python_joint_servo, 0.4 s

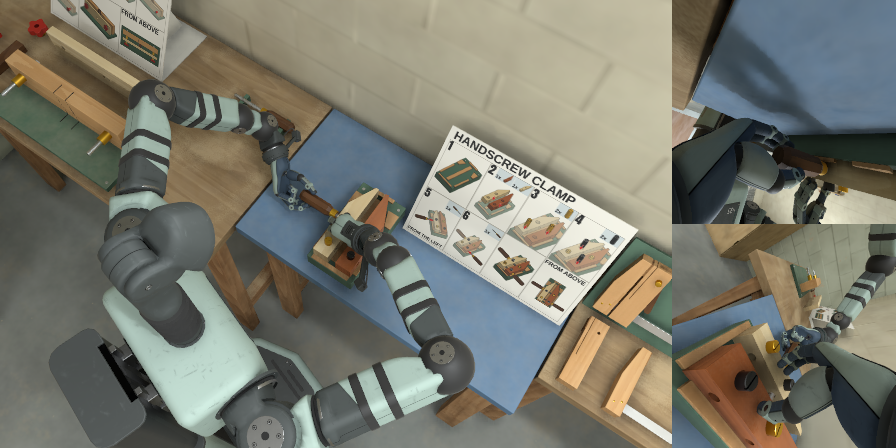R joints 103 22 66 105 24 -7 -118, 447 68 940, 32 16 -93, -32 95 5, 48, tips 12 9 104, 20 69 105, 5 70 105, -8 34 55. L joints 101 59 35 89 0 -65 104, 439 211 908, 30 -95 1, 71 23 66, 23, tips 12 -21 104, 20 -57 105, 6 -56 105, -8 -34 52. Torso joints 746. Base. Camera 96 -344 2215, 25 32 -91, 80 -61 0
right.servo_j([1.798, 0.385, 1.159, 1.831, 0.420, -0.124, -2.055])
right.gripper.move(0.048)
right.move_thumb(0.012, 0.009, 0.104)
right.move_index(0.020, 0.069, 0.105)
right.move_middle(0.005, 0.070, 0.105)
right.move_ring(-0.008, 0.034, 0.055)
left.servo_j([1.759, 1.024, 0.615, 1.553, -0.007, -1.141, 1.815])
left.gripper.move(0.023)
left.move_thumb(0.012, -0.021, 0.104)
left.move_index(0.020, -0.057, 0.105)
left.move_middle(0.006, -0.056, 0.105)
left.move_ring(-0.008, -0.034, 0.052)
torso.move(0.746)
base.move(0.000, 0.000, 0.000)

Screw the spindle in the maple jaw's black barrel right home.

right.servo_j([1.782, 0.385, 1.151, 1.821, 0.410, -0.127, -2.067])
right.move_thumb(0.015, 0.008, 0.105)
right.move_index(0.020, 0.070, 0.105)
right.move_ring(-0.008, 0.034, 0.056)
left.servo_j([2.055, 1.178, 0.334, 1.937, -0.037, -0.421, 1.035])
left.gripper.move(0.007)
left.move_thumb(0.013, -0.032, 0.102)
left.move_index(0.019, -0.051, 0.104)
left.move_middle(0.005, -0.051, 0.104)
left.move_ring(-0.008, -0.034, 0.049)
torso.move(0.748)
